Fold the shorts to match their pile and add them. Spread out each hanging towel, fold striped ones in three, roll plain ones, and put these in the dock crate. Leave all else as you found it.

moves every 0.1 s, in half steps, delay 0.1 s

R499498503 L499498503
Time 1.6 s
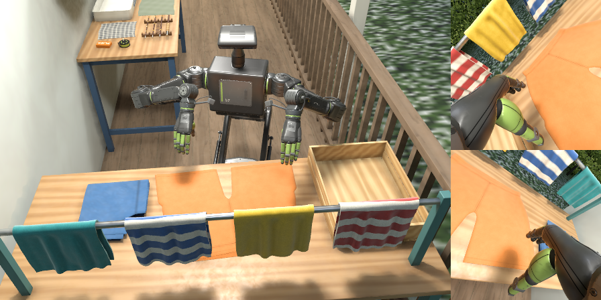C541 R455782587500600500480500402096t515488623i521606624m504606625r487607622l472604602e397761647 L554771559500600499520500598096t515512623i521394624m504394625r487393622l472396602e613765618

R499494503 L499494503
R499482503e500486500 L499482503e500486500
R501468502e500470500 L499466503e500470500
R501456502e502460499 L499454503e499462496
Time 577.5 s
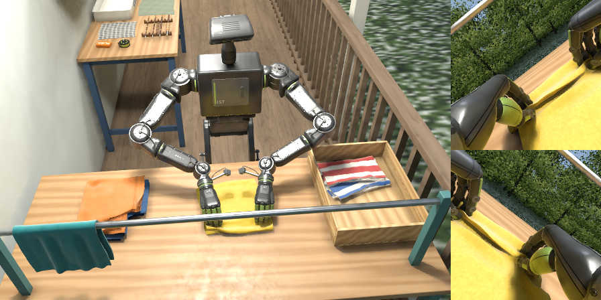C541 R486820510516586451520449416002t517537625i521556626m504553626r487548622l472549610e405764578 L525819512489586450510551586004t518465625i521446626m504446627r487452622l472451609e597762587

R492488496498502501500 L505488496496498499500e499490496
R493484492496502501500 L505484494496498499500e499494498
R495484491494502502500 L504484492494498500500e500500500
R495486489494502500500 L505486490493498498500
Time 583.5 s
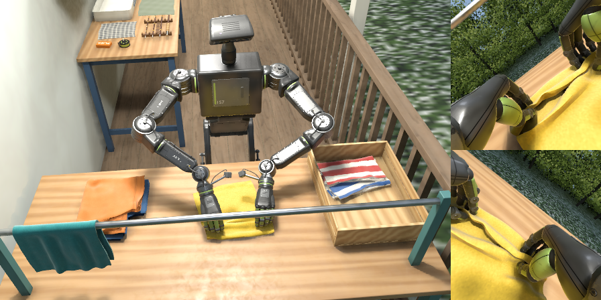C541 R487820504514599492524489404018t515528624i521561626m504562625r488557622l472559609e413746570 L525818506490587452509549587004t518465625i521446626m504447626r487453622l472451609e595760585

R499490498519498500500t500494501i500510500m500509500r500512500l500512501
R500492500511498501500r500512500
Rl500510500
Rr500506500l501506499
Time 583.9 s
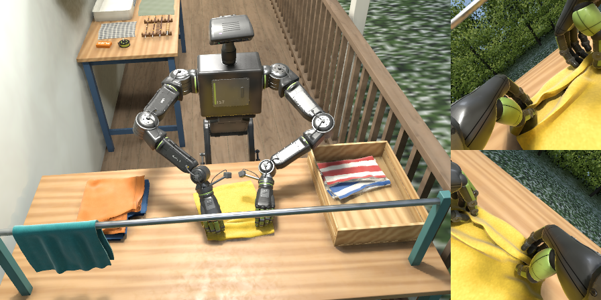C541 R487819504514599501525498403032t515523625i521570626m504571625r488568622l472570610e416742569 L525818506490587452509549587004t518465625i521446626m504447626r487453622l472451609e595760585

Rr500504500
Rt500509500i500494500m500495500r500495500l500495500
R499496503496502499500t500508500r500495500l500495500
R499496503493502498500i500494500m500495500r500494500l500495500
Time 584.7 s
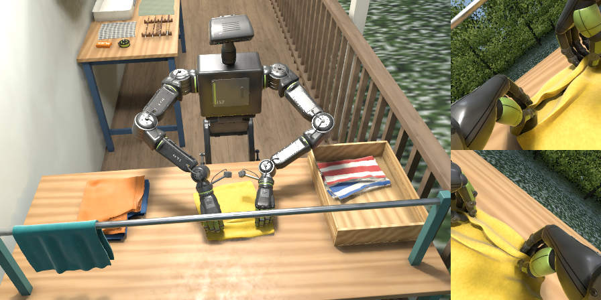C541 R487819504514599495524492403012t515534625i521560626m504562625r488560622l472563609e414743569 L525818506490587452509549587004t518465625i521446626m504447626r487453622l472451609e595760585

R503498495493500498500t500506500i500493500m500495500r500494500l500495500
R501498496491500499500t500507499i500492499m500495500r500494500l500495500
R499498498492500500500t500509499i500492499m500494500r500494500l500495500
R500498500494500500500i500491498m500494500r500494500l500495500
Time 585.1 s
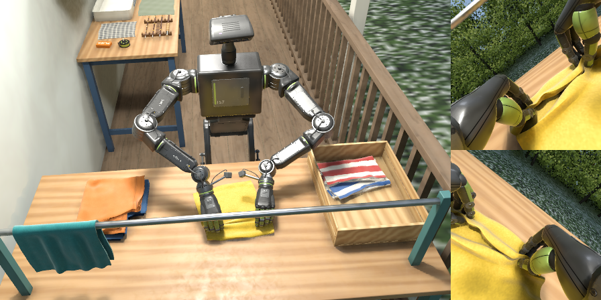C541 R487819502515598489524486404005t515536626i521555627m504557626r487553622l472556609e414745570 L525818506490587452509549587004t518465625i521446626m504447626r487453622l472451609e595760585

Rt500505499i500496499m500494500r500494499l500495500
Rm500493499l501494500
Rm500492499
Rt500515496i499493498m501496498
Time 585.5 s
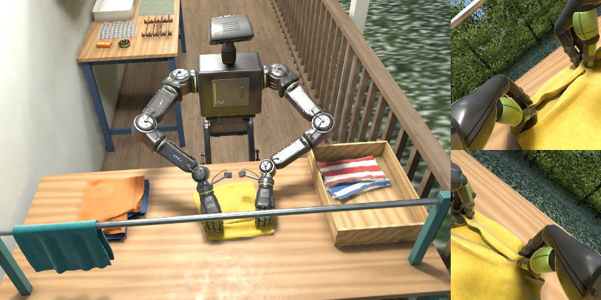C541 R487819502515598488524485404004t515533627i522552626m503552627r487547621l472550609e413746570 L525818506490587452509549587004t518465625i521446626m504447626r487453622l472451609e595760585

Rt501522493i499489496m501496496
Rt502528491i498486495m501494496
Rt501527491
R501498502
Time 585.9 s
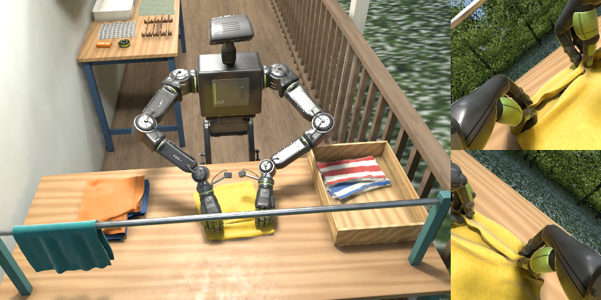C541 R487819502515598488524485404002t515536626i520552626m503553627r487547621l473549609e413746570 L525818506490587452509549587004t518465625i521446626m504447626r487453622l472451609e595760585

hold
R499498503498502501500
R499496503494502500500 L501496502498500501500
R499494503487502500500 L501494502e499494498
R497492503483502499500 L500490500496500501500
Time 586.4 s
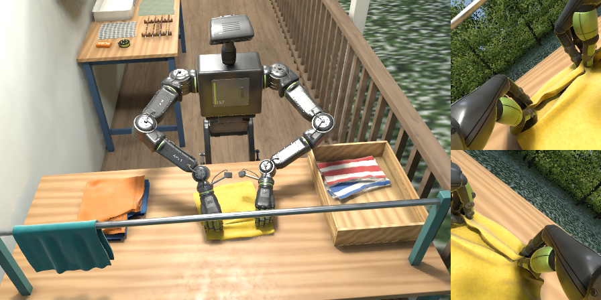C541 R487818502515598485523482404002t515536626i520552626m503553627r487547621l473549609e412747570 L525818506490587451509550586004t518465625i521446626m504447626r487453622l472451609e595760585

R499490503481500500500 L499488498
R498490501481500500500 L501490497496500499500
R497492499480502498500 L503490497494500500500
R500492500480502498500e495518506 L501492497
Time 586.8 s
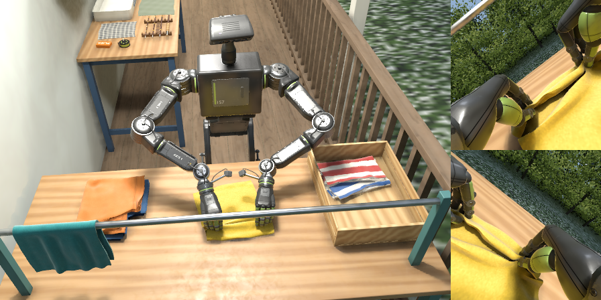C541 R487816501515595472522469408002t515536626i520552626m503554627r487547621l473549609e410752572 L525816505490585449509552585004t518465625i521446626m504447626r487453622l472451609e595759585

R500492500481502500500 L501490496496500499500
R499492498481502500500 L502488493494500500500
R497492499480502498500 L501490491494500500500
R497490499479502498500 L501490491496498499500
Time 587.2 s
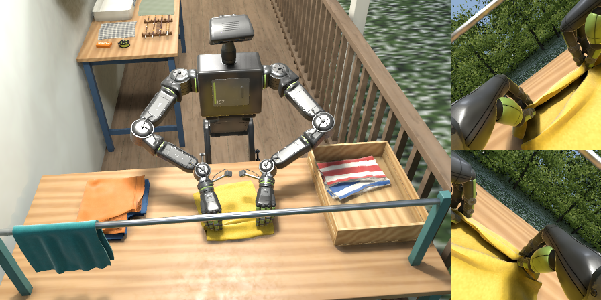C541 R487815500516589458520456413002t515536626i520552626m503554627r487547621l473549609e409756574 L525815504490583445509555583004t518465625i521446626m504447626r487453622l472451609e595760585

R497492499483502499500 L501490491496498499500
R499494498487502500500 L502490493
R499496498491500499500 L501494497498500501500
L502496499498500501500
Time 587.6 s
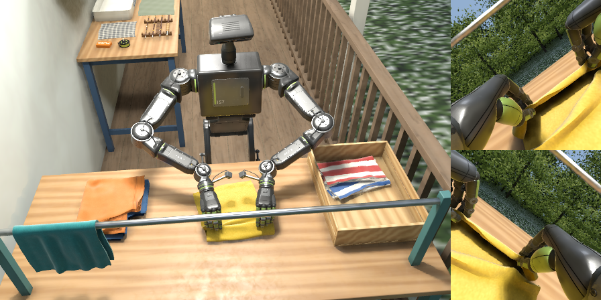C541 R487813499516584448519446418002t515536626i520552626m503554627r487547621l473549609e408760575 L525813502490582443509557581004t518465625i521446626m504447626r487453622l472451609e595760584

hold
hold
R499494503 L501494502
R499484503503500501500 L501484504502500499500
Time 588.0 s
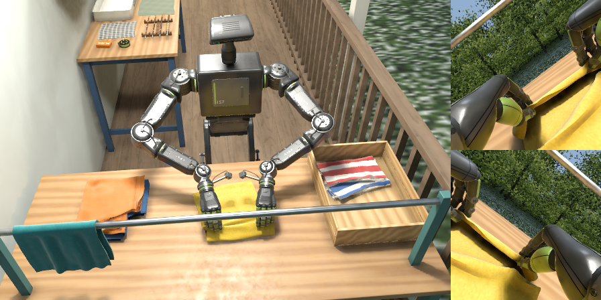C541 R487813499517583447519445419002t515536626i520552626m503554627r487547621l473549609e408760575 L526813501490582443509558581004t518465625i521446626m504447626r487453622l472451609e595760584

R499470503504500501500 L501470504506500500500
R500454506507500502500 L502454506511502501500e508456493
R499442511509500501500e491450492 L500440508511502501500e508444493
R498436513511500501500e488442495 L500434513511502501500
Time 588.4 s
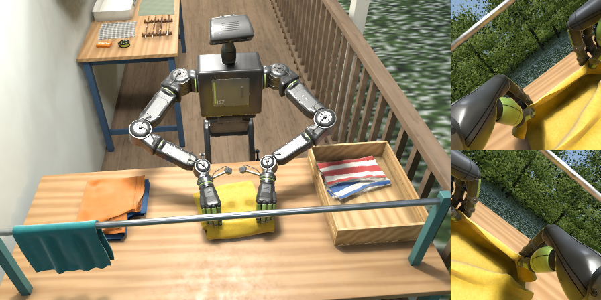C541 R487805500516586452519449416002t515536626i520552626m503554627r487547621l473549609e406752574 L526804502489585448509553585004t518465625i521446626m504447626r487453622l472451609e597751584

R497436516511498501500 L500436515513500500500
R499438517509498501500 L500438515513500500500
R499438517509500501500 L498438515512502498500
R498438520509500501500 L499438517510502499500
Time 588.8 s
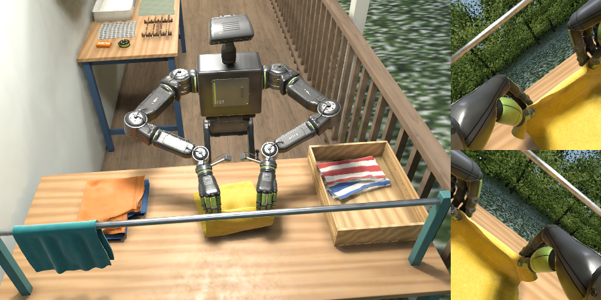C541 R486792504516590458520456413002t515536626i520552626m503554627r487547621l473549609e404742574 L525791506489589456510545589004t518465625i521446626m504447626r487453622l472451609e599741584

R498436521511498501500e493448504 L500436521511500501500e506446506
R499440525511498501500e492446507 L499440523511500501500
R498440526511500501500 L498440526511502501500
R498444528511500501500 L499444530511502501500
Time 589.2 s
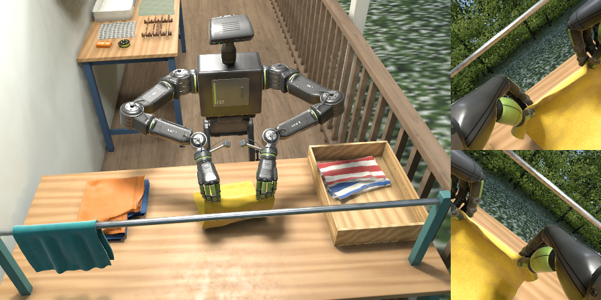C541 R486779509515593466521463409002t515536626i520552626m503554627r487547621l473549609e402732576 L525779511488592464511537592004t518465625i521446626m504447626r487453622l472451609e601730586

R499442530509498501500 L499442530510500499500
R499444532509498501500 L499444532510500499500e504456511
R498444534509498501500 L497444532509500501500e504456513
R498446534509500501500 L498446534509502501500
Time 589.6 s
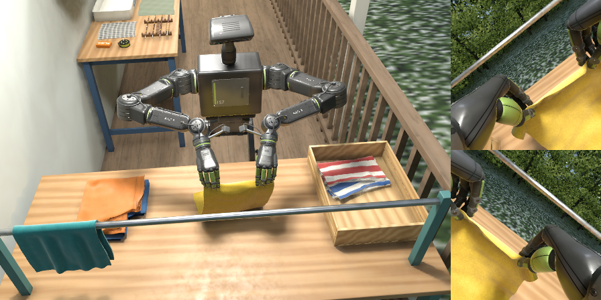C541 R486767515515595472522469407002t515536626i520552626m503553627r487547621l473549609e400724578 L525767517488595470511531594004t518466625i521446626m504448626r487453622l472451609e602721589

R498448534511500501500 L498448534510502499500
R499444536511498501500 L498444534510500499500t499479492
R497446537509498501500 L497444537511500501500
R497448537509500501500 L497448537511502501500
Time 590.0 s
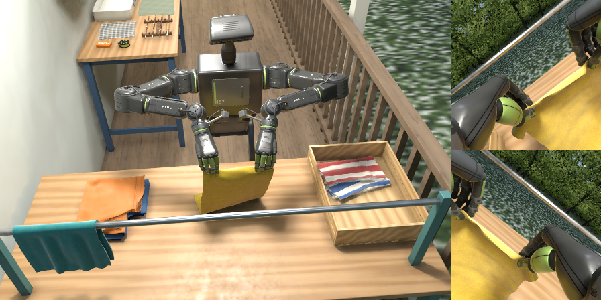C541 R485756523514597479523476406002t515536626i520552626m503553627r487547621l473549609e399717581 L524756525488597478511524596003t518466625i521447626m504448626r487453622l472451609e603714592

R499448538511500501500e497464516 L499448536509502501500
R499448538511498501500 L499448536509500501500
R499448538509498501500 L497448539510500499500e498468515
R497450539508500500500 L495448539510502499500e497466516
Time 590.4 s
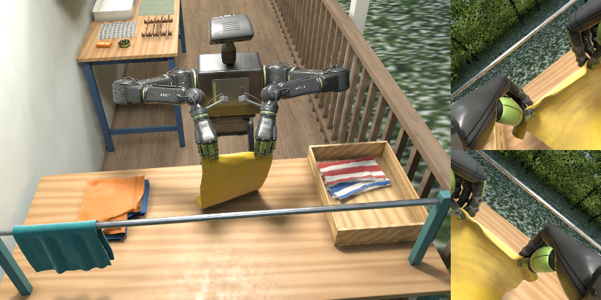C541 R485746531514598486523483404002t515536626i520552626m503553627r487547621l473549609e398710585 L524745533487598484512517598003t518466625i521447626m504448626r487453622l472451609e604708596

R495452539510500499500 L497450539511502501500
R496450541511498501500 L498450540511500501500
R499452542511498501500 L497454543509500501500
R499454544511498501500 L497456545511502501500
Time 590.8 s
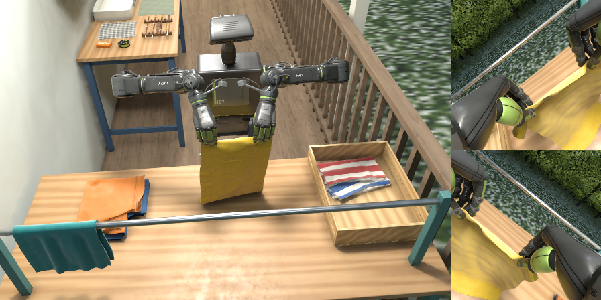C541 R484735540514599493524490403002t515536626i520552626m503553627r487547621l473549609e398705587 L523735542486599492512510599003t518465625i521447626m504448626r487453622l472451609e604703599

R498458547511498501500 L498456547510502499500
R496460549509500501500 L496458549510502499500
R497462551509500501500 L497464551510500499500
R498466553509498501500 L497466551509500501500e500478519
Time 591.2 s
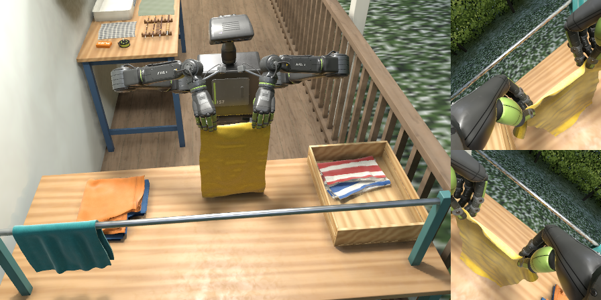C541 R484727550513599500524497403002t515535626i520551626m503553627r487547621l473549609e398701590 L523727552487599499513503599003t518465625i521447626m504448626r487453622l472451609e603699602

R498466553509498501500 L496466554507502502500
R496468556506500500500e498478520 L496468556506502500500
R497470558506500500500e496478522 L497470558508500500500
R495474558507498502500e497482518 L497474558508500500500
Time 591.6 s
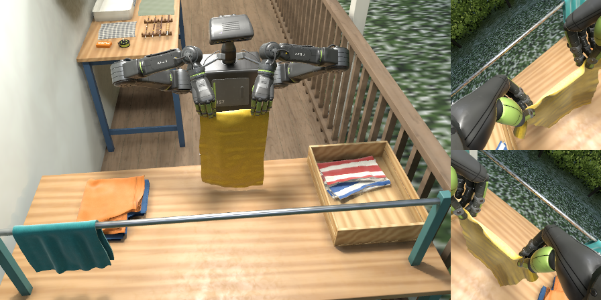C541 R483721562513599505525502403002t515535627i520551626m503553627r487547621l473549609e397697594 L522720564486599504514498599003t518465625i521447626m504448626r487453622l472451609e603694606

R496478556507498502500e498484515 L496478556506500500500
R498486547506500500500 L497484545506500500500
R498492534506500500500 L498490534
R500494519 L498494520
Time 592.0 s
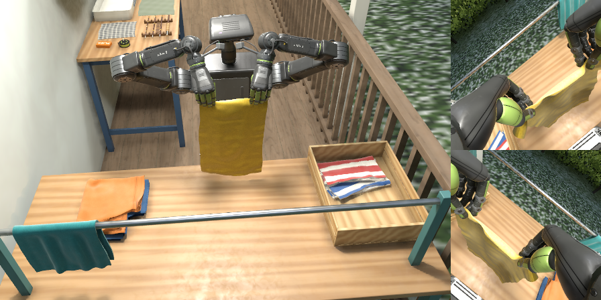C541 R482718572512599510525507403002t515535627i520551626m503553627r487547621l473549609e397694597 L522717574486599508514494599003t518465625i521447626m504448626r487453622l472451609e604692609

hold
L501498502502502499500
hold
hold
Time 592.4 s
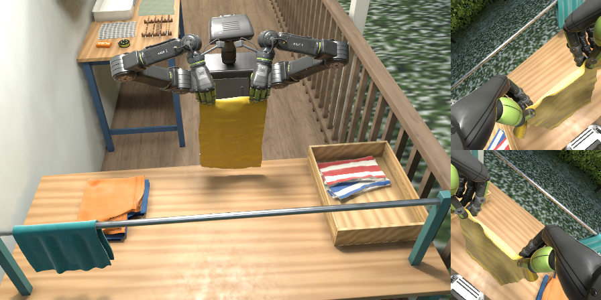C541 R482717573512599511525507404002t515535627i520551626m503553627r487547621l473549609e397694597 L522717575486599509514493599003t518465625i521447626m504448626r487453622l472451609e603692609

R499498503
hold
hold
hold
